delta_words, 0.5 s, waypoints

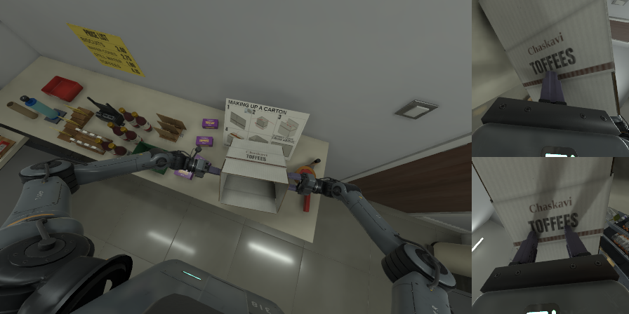R 223 714 162, -98 0 19, -10 83 -55, 54. L -69 722 201, 93 34 -17, 34 -94 -6, 0. Base. Camera 901, 0 93 36, 100 0 0

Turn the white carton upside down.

R left 6 up 18 near 5 tipnear 21 tipleft 4 close 1 L right 7 up 23 near 7 tipnear 1 tipright 8 open 1 B500500500
